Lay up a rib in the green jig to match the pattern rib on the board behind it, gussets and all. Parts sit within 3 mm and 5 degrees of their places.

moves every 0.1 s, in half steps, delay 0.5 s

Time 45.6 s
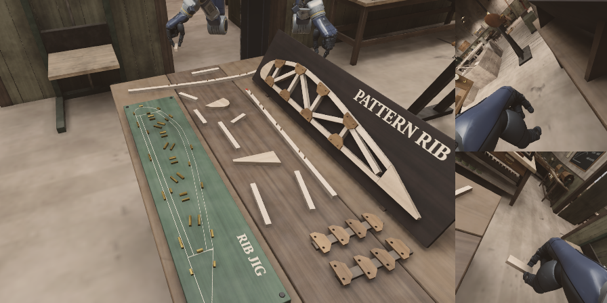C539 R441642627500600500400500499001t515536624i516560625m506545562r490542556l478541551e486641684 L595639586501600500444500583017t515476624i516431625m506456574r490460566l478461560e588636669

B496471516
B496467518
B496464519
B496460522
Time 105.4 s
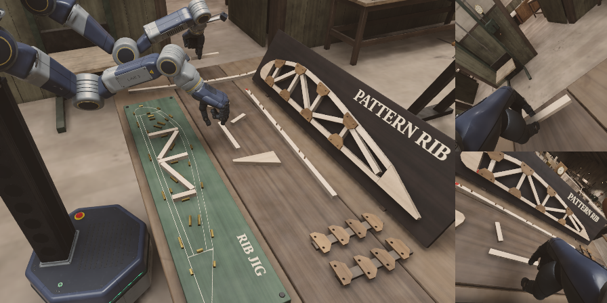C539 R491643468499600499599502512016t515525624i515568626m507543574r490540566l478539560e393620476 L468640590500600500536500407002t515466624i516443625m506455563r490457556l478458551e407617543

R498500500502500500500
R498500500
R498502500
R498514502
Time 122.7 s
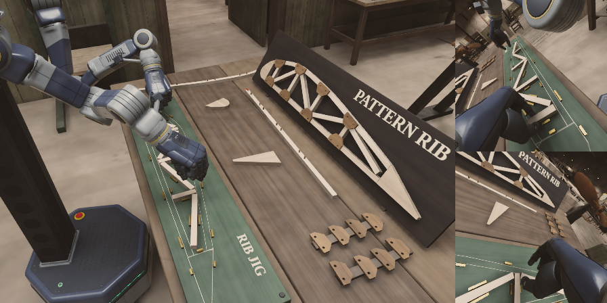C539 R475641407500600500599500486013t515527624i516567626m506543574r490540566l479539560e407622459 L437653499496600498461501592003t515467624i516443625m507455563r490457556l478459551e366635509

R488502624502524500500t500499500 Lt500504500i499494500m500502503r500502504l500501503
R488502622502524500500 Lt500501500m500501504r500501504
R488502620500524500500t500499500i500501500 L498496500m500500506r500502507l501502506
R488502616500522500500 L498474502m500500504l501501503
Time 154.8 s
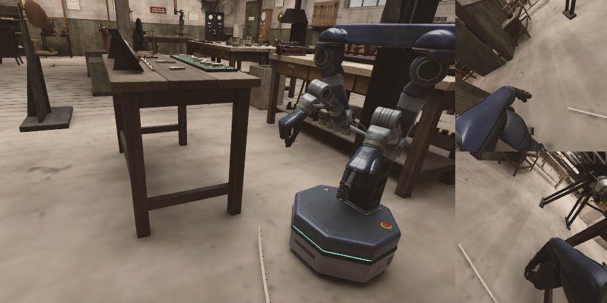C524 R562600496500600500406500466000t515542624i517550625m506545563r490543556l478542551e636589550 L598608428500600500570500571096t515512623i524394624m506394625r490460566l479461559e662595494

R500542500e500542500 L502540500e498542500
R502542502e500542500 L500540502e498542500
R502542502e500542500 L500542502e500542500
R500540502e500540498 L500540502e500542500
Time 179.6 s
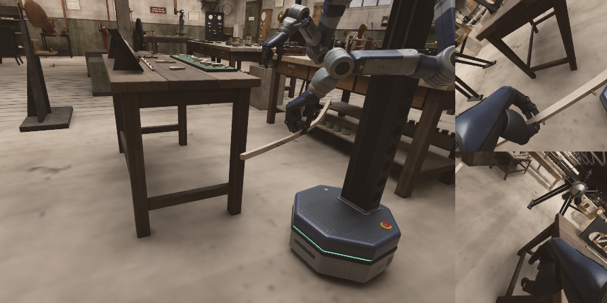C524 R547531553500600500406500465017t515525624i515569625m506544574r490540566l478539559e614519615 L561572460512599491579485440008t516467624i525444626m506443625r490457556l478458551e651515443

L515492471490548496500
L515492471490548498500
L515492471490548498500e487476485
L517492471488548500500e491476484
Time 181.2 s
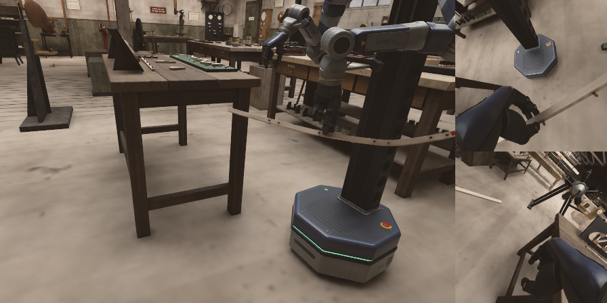C524 R547531553500600500406500465017t515525624i515569625m506544574r490540566l479539559e614519615 L572561431477589461455455423008t515467624i526445626m506443625r490457556l478458551e643496427

L503426474496524504500e511462482
L503434476496522506500e509466484
L503450482498516504500
L502466488498510502500
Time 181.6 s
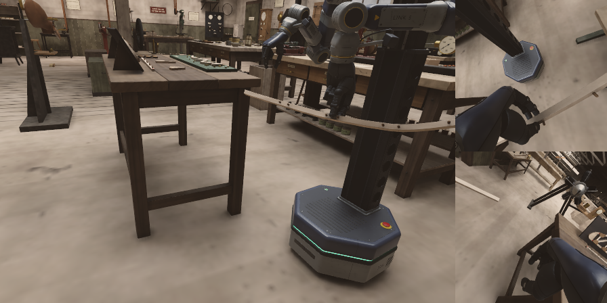C524 R547531553500600500406500465017t515525624i515569625m506544574r490540566l479539559e614519615 L572548426467586462442450436008t515467624i526445626m506443625r490457556l478458551e646487420

hold
L500496500500502500500
hold
hold
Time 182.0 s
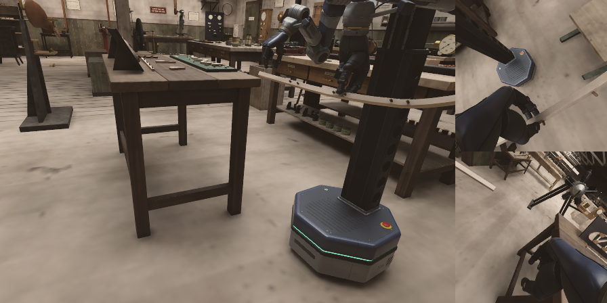C524 R547531553500600500406500465017t515525624i515569625m506544574r490540566l478539559e614519615 L572532420457584467433446450008t516467624i525445626m506443625r490457556l478458551e649479416

hold
hold
L504498502
L504498504
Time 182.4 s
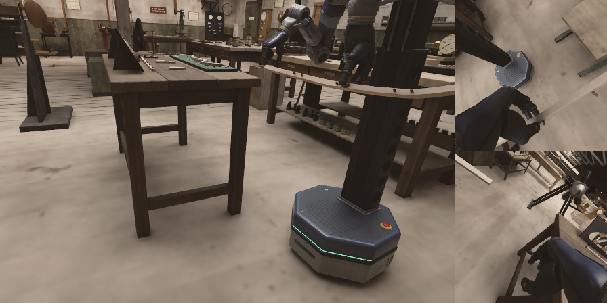C524 R547531553500600500406500465017t515525624i515569625m506544574r490540566l478539559e614519615 L572526417453583470430444455008t516467624i525445626m506443625r490457556l478458551e649477415

hold
hold
hold
B500498500
B499494501
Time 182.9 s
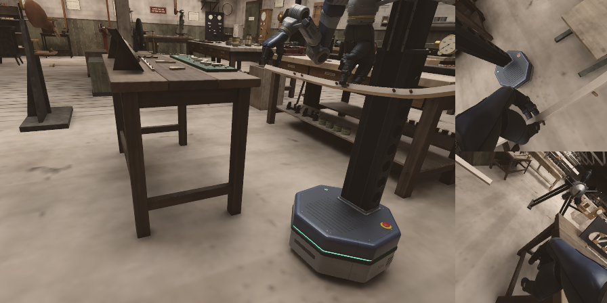C524 R547531553500600500406500465017t515525624i515569625m506544574r490540566l479539559e614519615 L572526418453583470430444455008t516467624i525445626m506443625r490457556l478458551e649477415

B498488501
B498482501
B497477502
B496471503
B495466503
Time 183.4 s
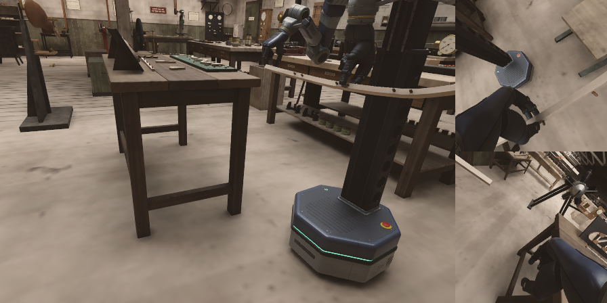C524 R547531553500600500406500465017t515525624i515569625m506544574r490540566l478539559e614519615 L572526418453583470430444455008t516467624i525445626m506443625r490457556l478458551e649477415

B495461503
B494457503
Lt506473489i495516492 B494452504
B493448504
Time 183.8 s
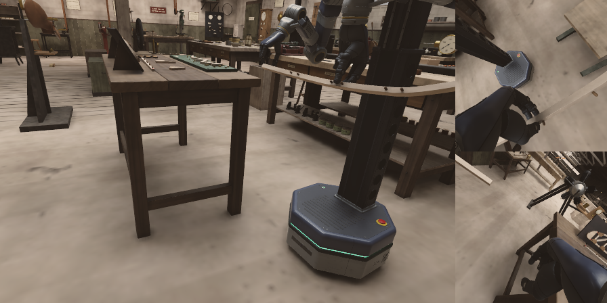C524 R544531559500600500407500464017t515525624i515569625m506544574r490540566l479539559e611519622 L570526424454583470430444455008t516467624i525445626m506443625r490457556l478458551e647477422

B492444504
B492441505
B492438505
B491435505
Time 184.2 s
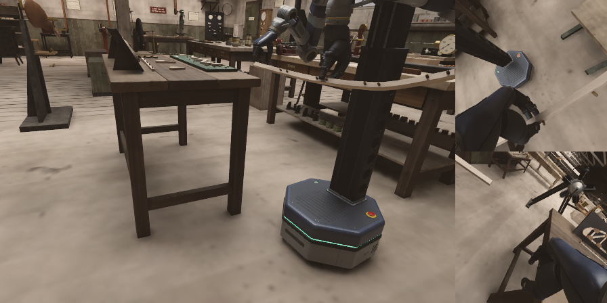C524 R538531571500600500407500464017t515525624i515569625m506544574r490540566l479539559e604519637 L566526436454583469431444454008t516467624i525445626m506443625r490457556l478458551e641477437

B491433506
B491431506
L502498502 B491430506
B491429506
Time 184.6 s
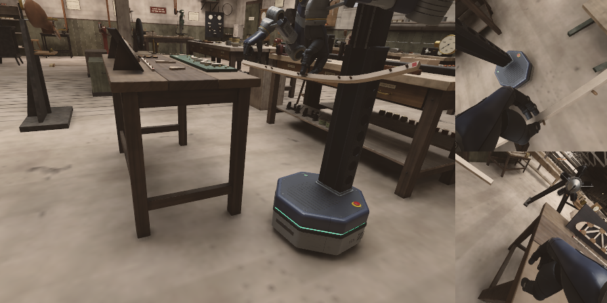C524 R527531594500600500407500462017t515525624i515569625m506544574r490540566l479539559e593519658 L557526460454583468431444453008t516467624i526445625m506444625r490457556l478458551e633477459

B491428506
B490428505
B490429505
B491430506
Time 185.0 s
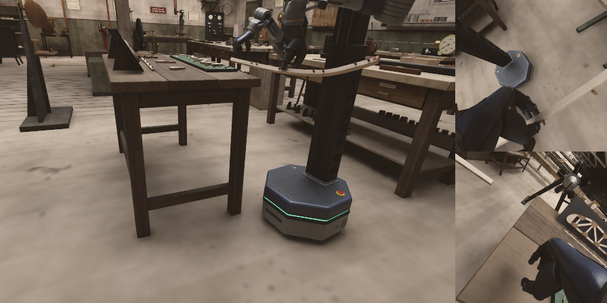C524 R515531619500600500408500461017t515525624i515569625m506544574r490540566l479539559e579519684 L547526485455583468432444452008t516467624i526445625m506444625r490457556l478458551e623477486

B491431506
B491432505
B491435505
B492438505
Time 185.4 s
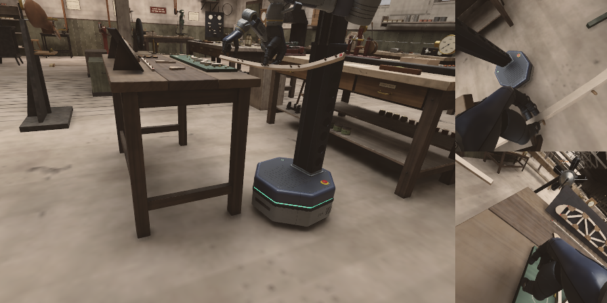C524 R501531646500600500409500459017t515525624i515569625m506544574r490540566l479539559e564519712 L535526512455583467433444451008t516467624i526445625m506444625r490457556l478458551e612477515

B492441505
B492444505
B493448505
B494452504
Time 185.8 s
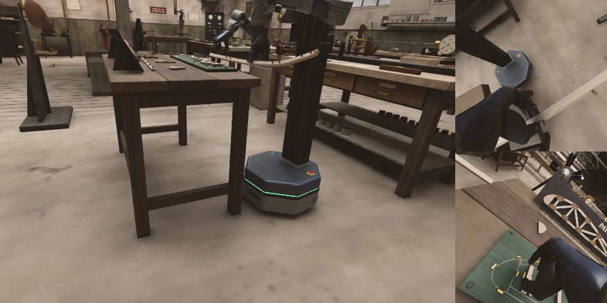C524 R487531671500600500409500458017t515525624i515569625m506544574r490540566l479539559e550519738 L523526538456583466434444450008t516467624i526445625m506444625r490457556l478458551e600477542

B494457503
B495462503
B496466503
B496471502
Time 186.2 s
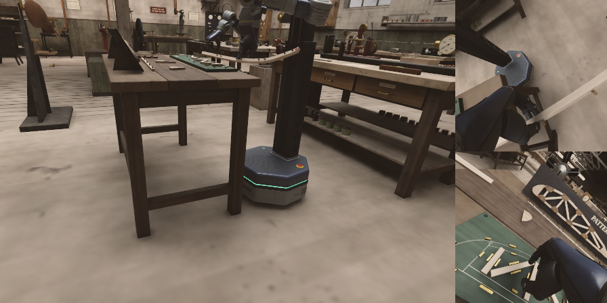C524 R475531693500600500410500456017t515525624i515569625m506544574r490540566l479539559e536519761 L513526561457583465435444449008t516467624i526445625m506444625r490457556l478458551e590477565

B496477502
B498483501
B499488501
B499493501
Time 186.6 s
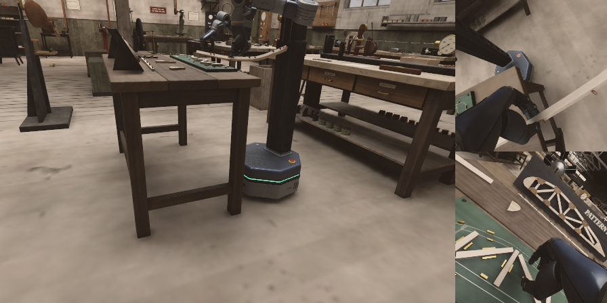C524 R465531709500600500411500455017t515525624i515569625m506544574r490540566l479539559e526519777 L505526577457583465435444448008t516467624i526445625m506444625r490457556l478458551e582477582

Lt504473489m499511495 B499495498
B500488491
B500474483
B499460475
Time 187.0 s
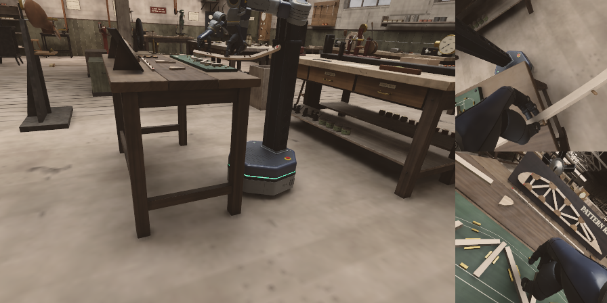C524 R461531717500600500411500455017t515525624i515569625m506544574r490540566l479539559e521519787 L501526586457583464435444448008t516467624i526445625m506444625r490457556l478458551e578477592

B498450469
B497444464
B497442462
B497443463
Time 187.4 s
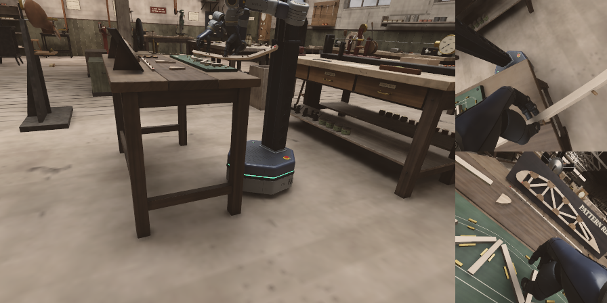C524 R459531721500600500410500456017t515525624i515569625m506544574r490540566l479539559e519519790 L499526589457583465435444448008t516467624i526445625m506443625r490457556l478458551e574477595

B498448466
B498456471
B499467478
B500480487
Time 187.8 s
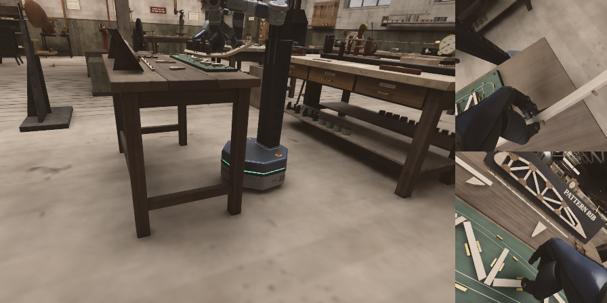C524 R447531749500600500407500464017t515525624i515569625m506544574r490540566l479539559e515519812 L475526614454583469431445454008t516467624i526445625m506443625r490457556l478458551e552477612

hold
hold
hold
hold
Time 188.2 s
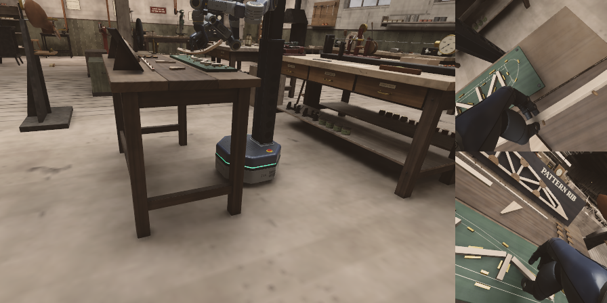C524 R439531781500600500404500474017t515525624i515569625m506544574r490540566l479539559e512519836 L452526644451583474426444462008t516467624i526445625m506443625r490457556l478458551e529477634

hold
hold
hold
hold
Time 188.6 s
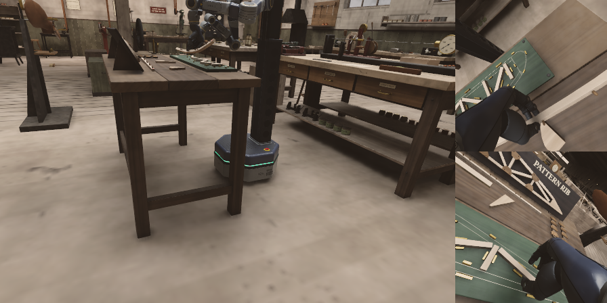C524 R438531788500600500403500476017t515525624i515569625m506544574r490540566l479539559e512519841 L448526650450583475425444463008t516467624i526445625m506443625r490457556l478458551e524477639

Li494517493m500512494
hold
B500502500
Li498516493m498510495 B500511500
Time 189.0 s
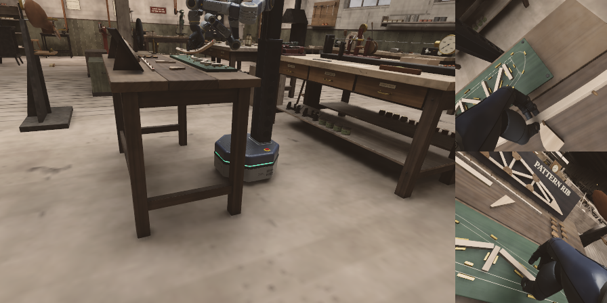C524 R438531788500600500403500476017t515525624i515569625m506544574r490540566l479539559e512519841 L448526650450583475425444463008t516467624i526445625m506443625r490457556l478458551e524477639

B500525501
B500540501
B501549502
B501553502
